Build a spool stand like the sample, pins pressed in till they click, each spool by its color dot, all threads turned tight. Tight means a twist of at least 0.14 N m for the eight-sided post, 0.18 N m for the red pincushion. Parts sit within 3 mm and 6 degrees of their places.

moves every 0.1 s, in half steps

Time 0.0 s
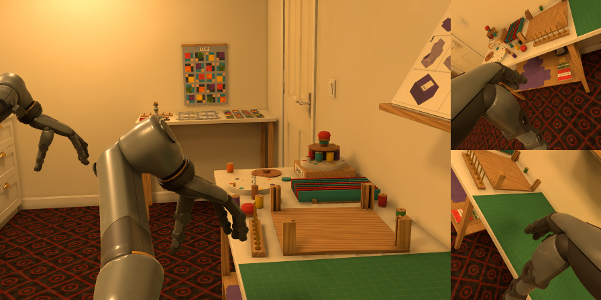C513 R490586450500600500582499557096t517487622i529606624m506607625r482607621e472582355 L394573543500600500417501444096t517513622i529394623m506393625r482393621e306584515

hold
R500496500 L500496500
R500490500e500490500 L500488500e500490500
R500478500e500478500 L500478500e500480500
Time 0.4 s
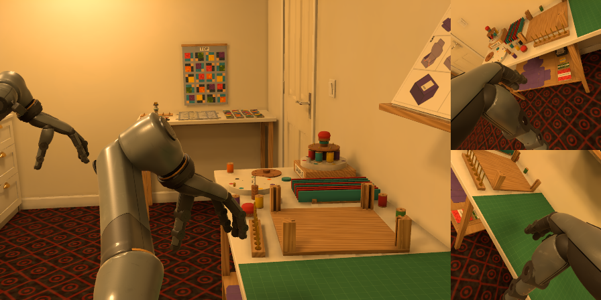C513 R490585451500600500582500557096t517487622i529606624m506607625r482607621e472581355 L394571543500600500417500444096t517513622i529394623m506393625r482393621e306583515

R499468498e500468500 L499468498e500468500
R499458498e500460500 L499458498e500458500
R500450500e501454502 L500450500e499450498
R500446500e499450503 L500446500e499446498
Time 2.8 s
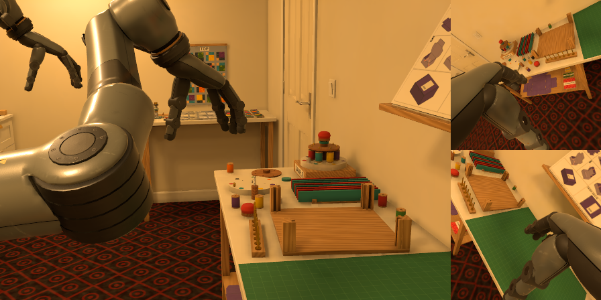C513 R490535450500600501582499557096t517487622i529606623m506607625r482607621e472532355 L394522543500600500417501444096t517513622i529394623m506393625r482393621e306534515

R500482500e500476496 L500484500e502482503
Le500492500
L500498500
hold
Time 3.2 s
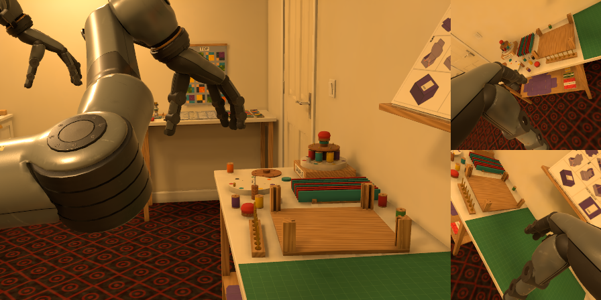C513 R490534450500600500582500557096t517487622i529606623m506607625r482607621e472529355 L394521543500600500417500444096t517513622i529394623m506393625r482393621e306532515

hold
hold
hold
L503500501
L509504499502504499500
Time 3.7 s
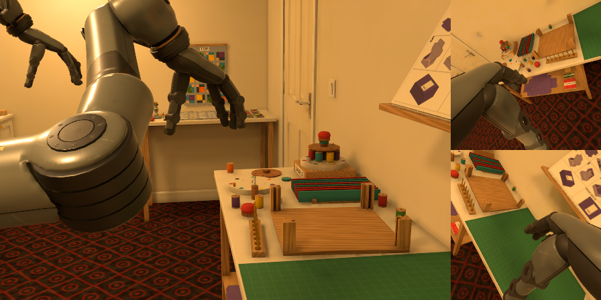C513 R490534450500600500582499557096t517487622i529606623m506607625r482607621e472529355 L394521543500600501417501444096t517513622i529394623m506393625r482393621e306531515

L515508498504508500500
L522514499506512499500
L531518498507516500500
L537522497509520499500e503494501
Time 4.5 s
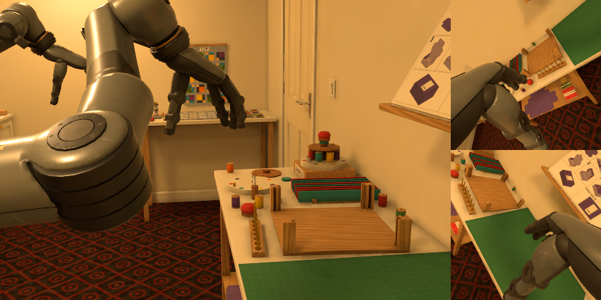C513 R490534450500600501582499557096t517487622i529606623m506607625r482607621e472529355 L411532543504599515404508473096t517513622i529394623m506393625r482393621e308530516

L560552488518536494500e504502502
L561556486519540493500e503498501
L562562483520542491500e500498500
L561566478523544487500e500498500
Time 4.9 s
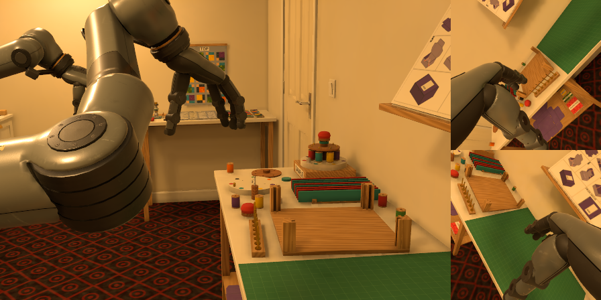C513 R490534450500600500582499557096t517487622i529606623m506607625r482607621e472529355 L424544540515595527401515504096t517513622i529394623m506393625r482393621e309530516

L558568476524544486500e500496500
L555568475528544484500e500496500
L554562481535544480500e500496500
L551548484543544475500e503498501
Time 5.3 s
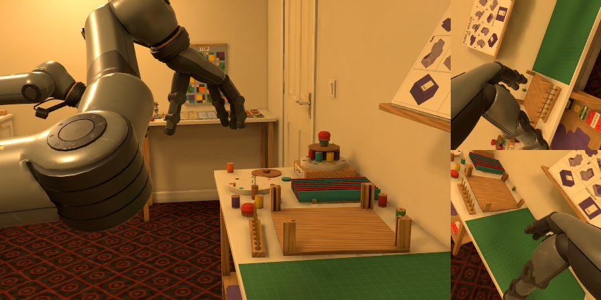C513 R490534450500600500582499557096t517487622i529606624m506607625r482607621e472529355 L435556536534586537408521534096t517513622i529394623m506393625r482393621e310529517

L552526491558546469500e505496501
L552498491572548465500e511496503
L549470485581546465500e509500504
L544454472582544466500e509498504
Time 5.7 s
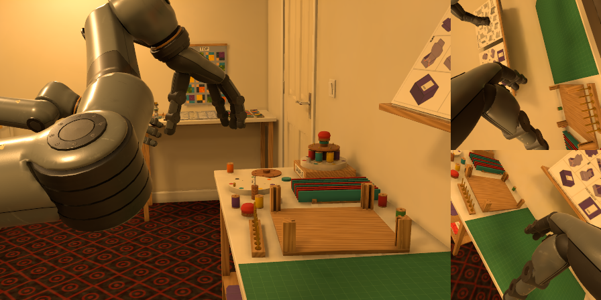C513 R490534450500600500582499557096t517487622i529606623m506607625r482607621e472529355 L449554534570544557434508575096t517513622i529394623m506393625r482393621e311529517

L538450457580544470500
L532450443581546472500
L525454430582548474500
L517462414584550474500e516496504
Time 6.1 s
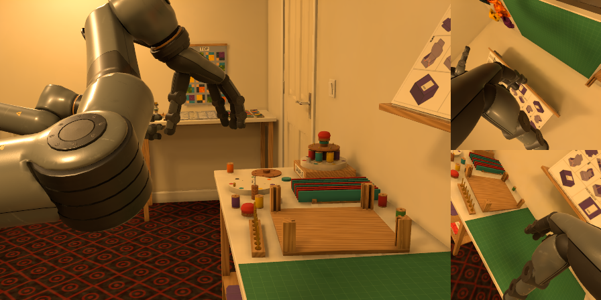C513 R490534450500600500582499557096t517487622i529606623m506607625r482607621e472529355 L456542520591496540461467586096t517513622i529394623m506393625r482393621e314528518

L509474403585552476500
L499496394586554478500
L491504392586556478500
L482520393586558481500
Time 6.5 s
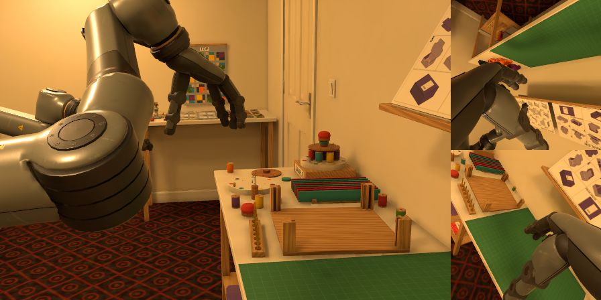C513 R490534451500600500582499557096t517487622i529606623m506607625r482607621e472529355 L456540498596471497480427566096t517513622i529394623m506393625r482393621e317527519

L472536399587558482500
L463552408586560485500
L458562420584560486500
L454570436584560489500e514482501
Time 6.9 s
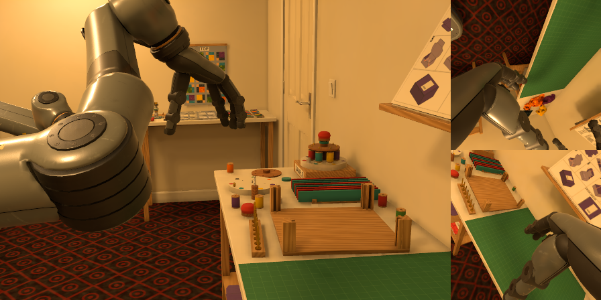C513 R490534450500600500582499557096t517487622i529606623m506607625r482607621e472529355 L447553474575485435488401508096t517513622i529394623m506393625r482393621e320526520

L452572456584558489500e511474498
L451570475584556489500e508478498
L453568490579556489500e512484497
L458562508579556489500e510480497
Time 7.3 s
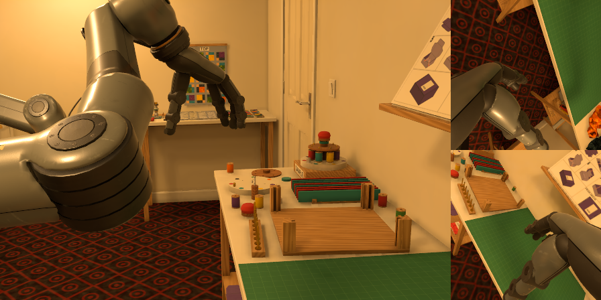C513 R490534450500600501582499557096t517487622i529606623m506607625r482607621e472529355 L435570469542528414472414458096t517513622i529394623m506393625r482393621e322521519

L465552523577554490500e507474496
L472542535576550491500e509476495
L477532544574548492500e504478495
L481522550570544494500e501480495
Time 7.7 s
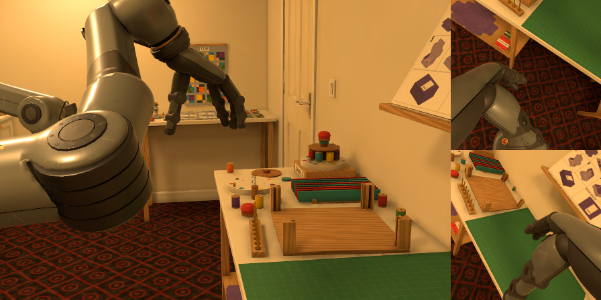C513 R490534450500600500582499557096t517487622i529606623m506607625r482607621e472529355 L428580478516571432446448433096t517513622i529394623m506393625r482393621e323516518

L486512556564540495500e500478493
L492506558560536496500
L495500556555532499500
L498494552551528501500e500482496
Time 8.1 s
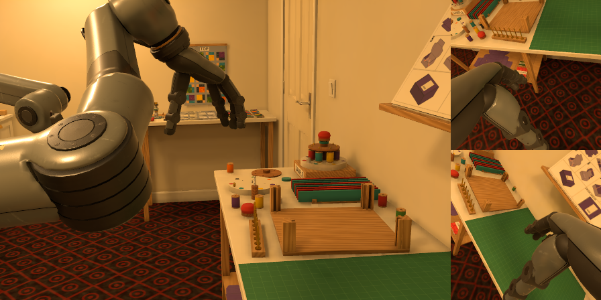C513 R490534450500600500582499557096t517487622i529606623m506607625r482607621e472529355 L426582492504594466428479434096t517513622i529394623m506393625r482393621e322513517

L499490547544524500500
L501488541538520501500
L499488538533514502500
L500488532528512500500
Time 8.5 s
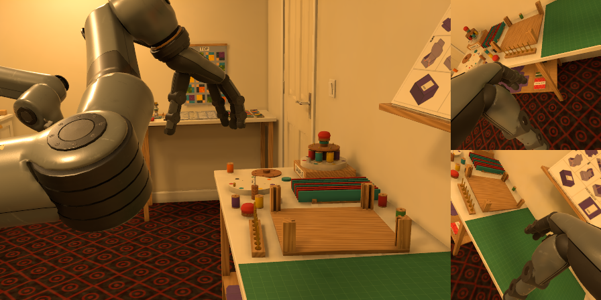C513 R490534450500600501582499557096t517487622i529606624m506607625r482607621e472529355 L426579501501600492420496441096t517513622i529394623m506393625r482393621e322511516

L500492523519508501500e500490496
L502494515512506500500
L501496506507504500500
hold
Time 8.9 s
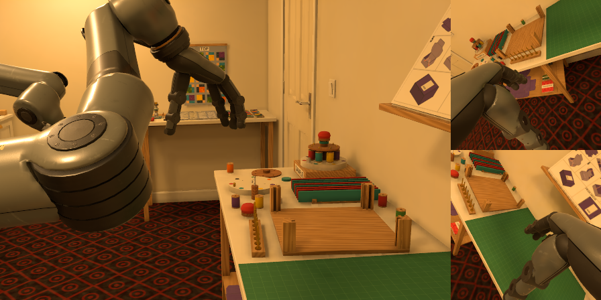C513 R490534450500600500582499557096t517487622i529606623m506607625r482607621e472529355 L426578505500600500417500444096t517513622i529394623m506393625r482393621e322509516

hold
L500500500
hold
R505496501501496495500
R512490505501490486500
R517484506501486478500
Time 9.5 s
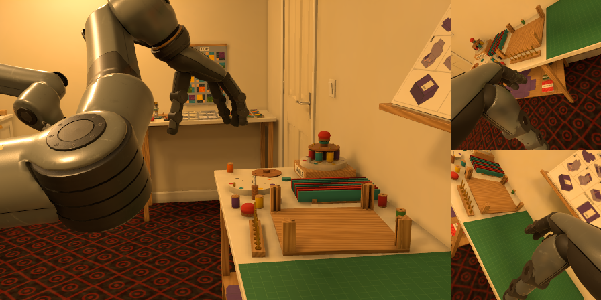C513 R492533451505600501580495560096t517487622i529606623m506607625r482607621e472529354 L426578505500600500417500444096t517513622i529394623m506393625r482393621e322509516

R521474509501482469500e497490488
R525468511500476461500e496486481
R528458512497470451500e496488481
R528448512494466441500e496490477
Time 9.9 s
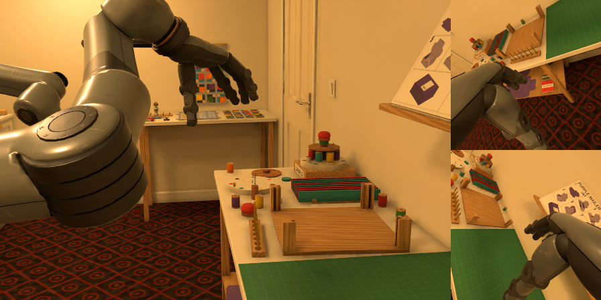C513 R498526453532595504564475572096t517487622i529606623m506607625r482607621e471527351 L426578505500600500417500444096t517513622i529394623m506393625r482393621e322509516

R526440513491462432500e494486473
R518432515486460423500e493486472
R509424516480458413500e491484468
R496418516473456400500e489484465
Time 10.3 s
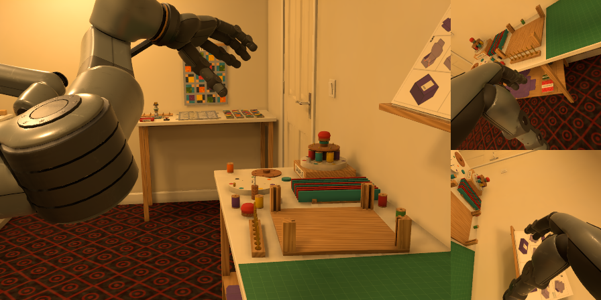C513 R503510457577563512520459589096t517487622i529606623m506607625r482607621e470523346 L426579505500600500417500444096t517513622i529394623m506393625r482393621e322509516

R482418517467456394500e488486463
R468426516463458392500e485484462
R454436517462460390500e483484459
R443454517459462390500e482486462
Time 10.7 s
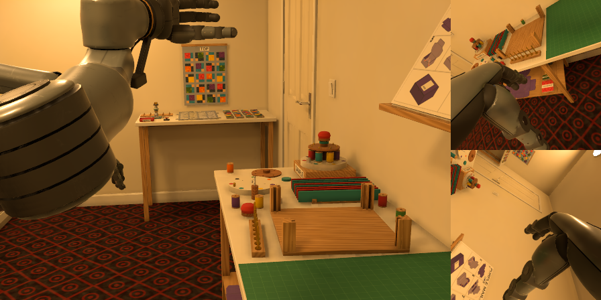C513 R499493461596504529472484595096t517487622i529606623m506607625r482607621e467520338 L426578505500600500417500444096t517513622i529394623m506393625r482393621e322509516

R435476515458464391500e480488458
R422498513455464385500e479488459
R407522515450462374500e480488465
R396546516448464366500
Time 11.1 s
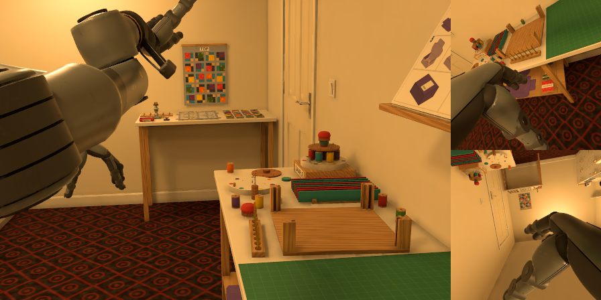C513 R482488465561448560460545580096t517487622i529606623m506607625r482607621e463517329 L426578505500600500417500444096t517513622i529394623m506393625r482393621e322509516

R397570513448466362500
R405592507451466362500
R420612498452464368500
R442630487450462374500e492488493
